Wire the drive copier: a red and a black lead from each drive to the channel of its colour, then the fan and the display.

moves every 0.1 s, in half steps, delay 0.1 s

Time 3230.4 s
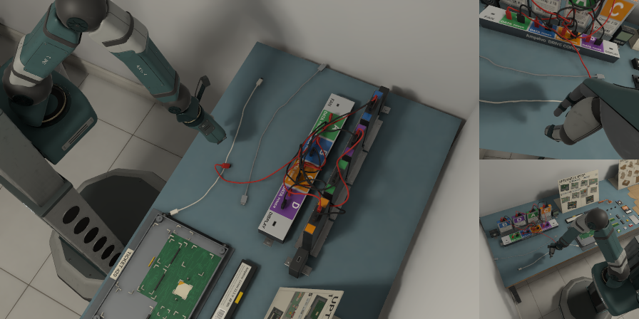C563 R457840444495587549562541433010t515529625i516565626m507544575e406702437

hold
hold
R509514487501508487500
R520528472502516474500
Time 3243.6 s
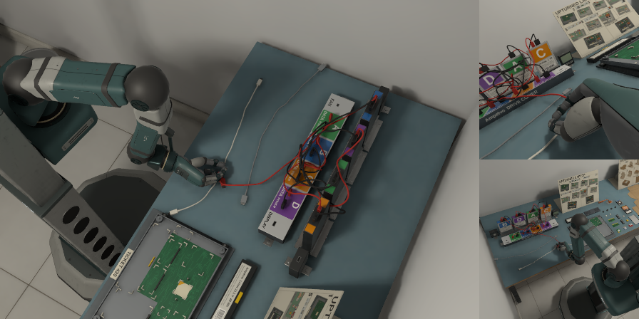C563 R463848419582542539541505409000t516540622i517553622m506544569e429740419

R522482482497498530500
R517502478494496536500m500500502
R513512477495494538500
R506510476496494540500
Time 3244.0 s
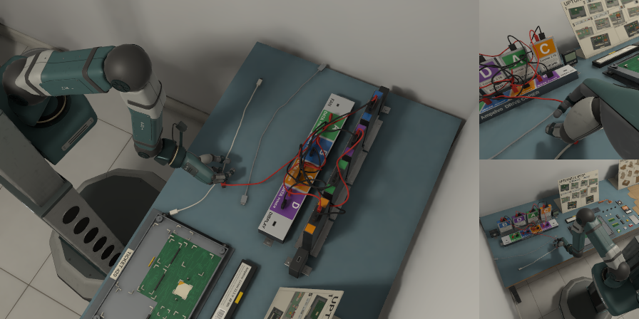C563 R467846416570560539541511409007t515531625i515562625m506544573e422725419

R500506476497494538500m500500501
R495502476497492538500
R489494479499492540500m500500501
R484488482500490538500
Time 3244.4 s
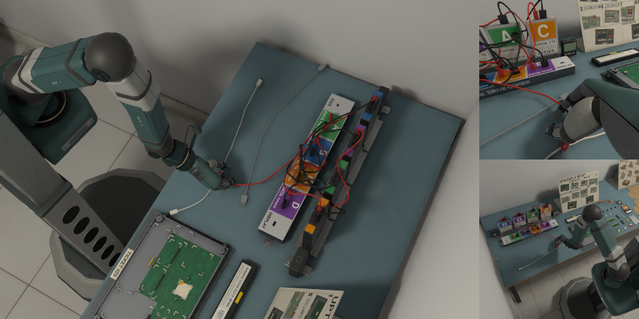C563 R466848411548578541541521411007t515531625i515562625m506544574e415714418

R480480484502490537500
R474474484503490538500
R468468487504488539500
R467464491506488535500
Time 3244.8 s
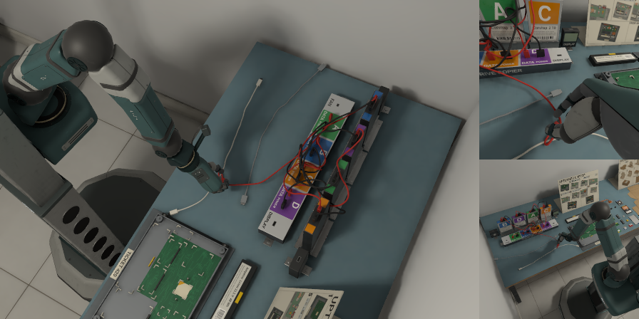C563 R461844408522587545540534415007t515531625i515562625m506544574e406705419

R477476495504492522500
hold
hold
hold
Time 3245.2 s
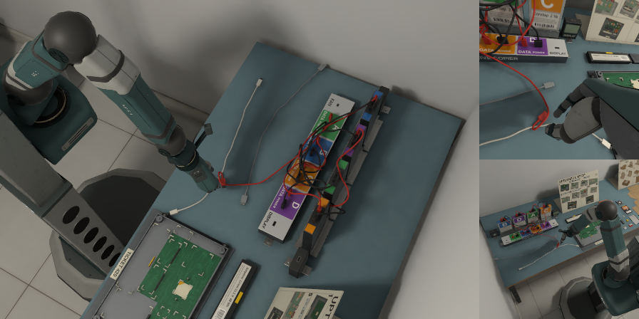C563 R456840407509588547539541417007t515531625i515562625m506544574e403703419

hold
hold
R503494508496486502500
R506486514492470503500
R508484518490464505500
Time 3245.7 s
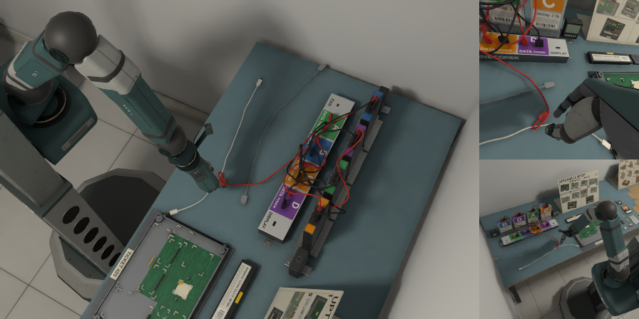C563 R457839408505589546544539420007t515531625i515562625m506544574e403702420

R508484518489464503500
R509484519489462503500
R509484519489462503500
R508484518490464502500
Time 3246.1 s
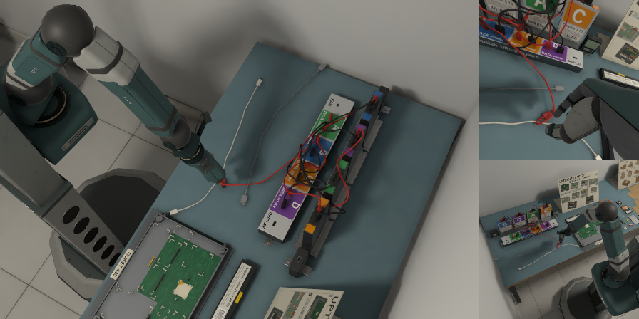C563 R458836412490592538564535432007t515531625i515562625m506544574e402700423

R508484518490464502500
R508484518489464503500
R508484518490464505500
R506482517489464503500
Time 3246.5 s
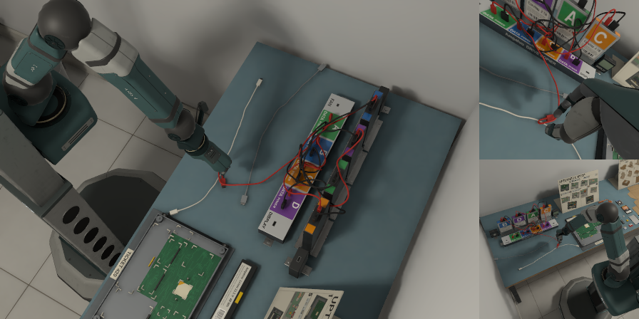C563 R459832415480594527580532449007t515531625i515562625m506544574e400698426

R506482517490464502500
R506482517490464502500
R508482515489464503500
R508482515489462503500
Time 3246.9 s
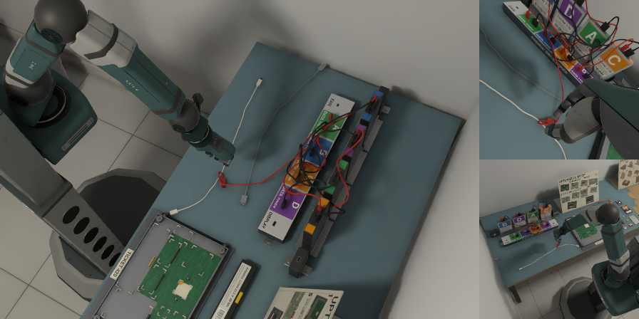C563 R460829417473595513590530470007t515531625i515562625m506544574e399697428

R506484514490466502500
R505488510494480500500
hold
R500500503500498500500
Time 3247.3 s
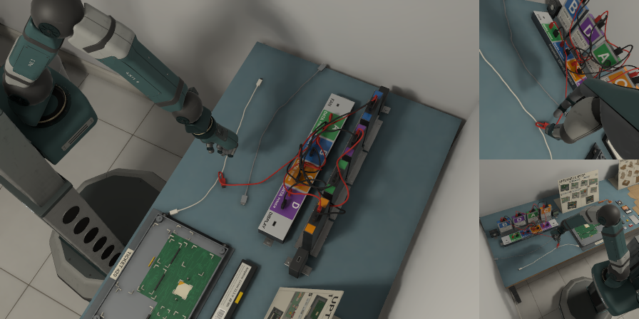C563 R461826419470595501594530486007t515531625i515562625m506544574e398696430

hold
hold
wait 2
Rt500499500i500503501
Rt499490501i499512502
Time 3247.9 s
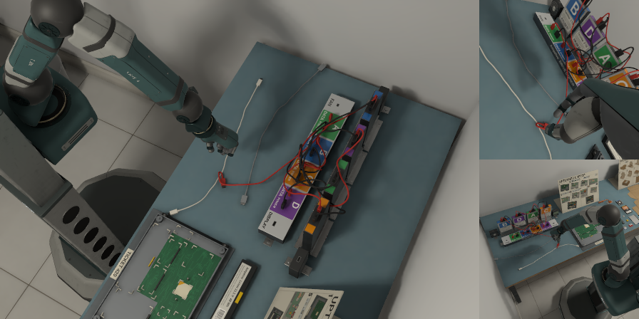C563 R461826419470595501595530487007t515531625i515563625m506544574e398696430

Rt499477502i498528502
Rt500464500i499529501
Rt501469498i500527498
Rt501480497i501517497
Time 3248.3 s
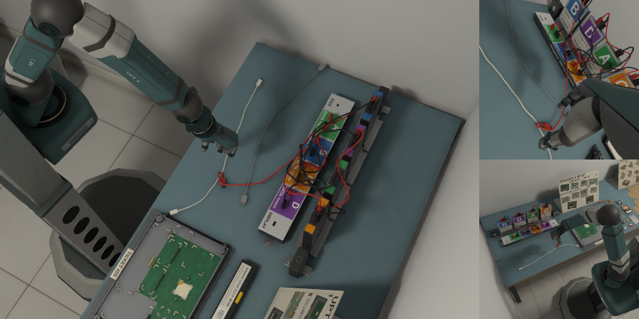C563 R461826419470595501595530487055t515499626i514594627m506544574e398696430

Rt500489497i501512497
hold
hold
hold
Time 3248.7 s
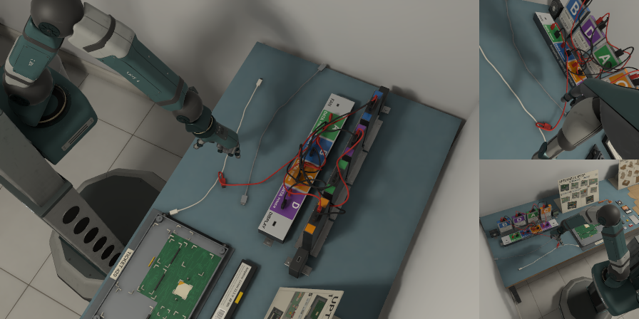C563 R461826419470595501595530487071t515488623i515605624m506544574e398696430

hold
B500500498
B500500492
B500500482
B500500471
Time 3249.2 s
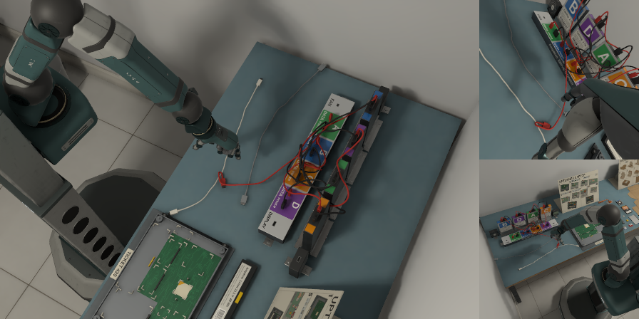C563 R461826417470595502594530484071t515488623i515605624m506544574e398696429

R500500497 B500500461
B500500452
B500500444
B500500437
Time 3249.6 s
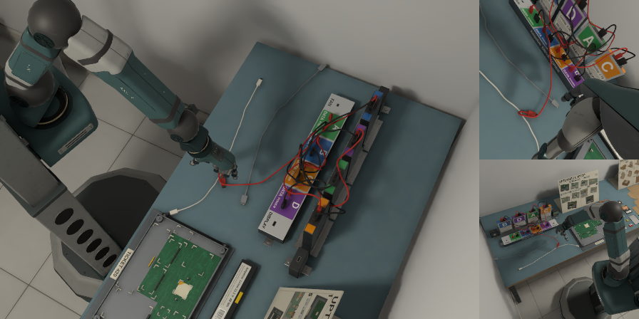C563 R458826400471595506591530472071t515488623i515605624m506544574e397696421

B500500432
R501500498500502500500 B500500427
B500500423
R498500499 B500500419
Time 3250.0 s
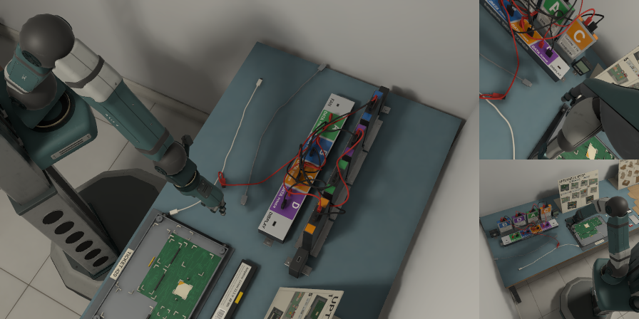C563 R449826376473595512583530452071t515488623i515605624m506544574e394696409

B500500417
B500500418
B500500419
B500500421
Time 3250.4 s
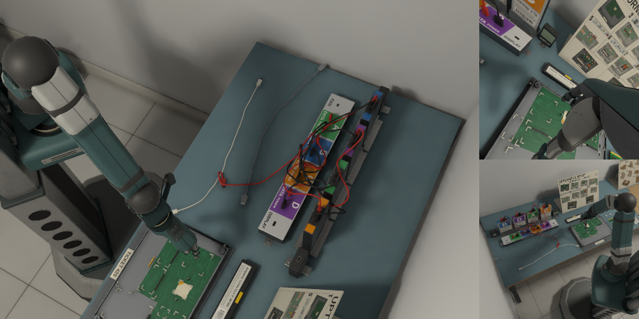C563 R433826351477595519569530434071t515488623i515605624m506544574e388696397

B500500424
B500500429
B500500435
B500500442
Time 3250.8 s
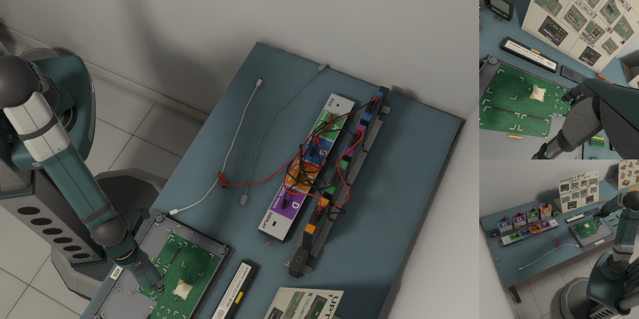C563 R415826334481595523553530421071t515488623i515605624m506544574e380696388

R500500500 B500500449
B500500458
B500500467
R502500500 B500500476
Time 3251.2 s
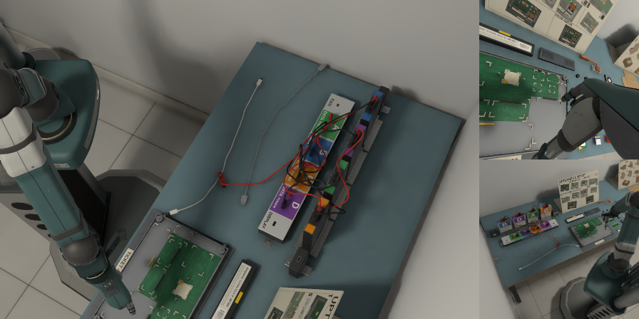C563 R402826325484595526542530414071t515488623i515605624m506544574e375696383

B500500486
R500500502500498500500
hold
hold
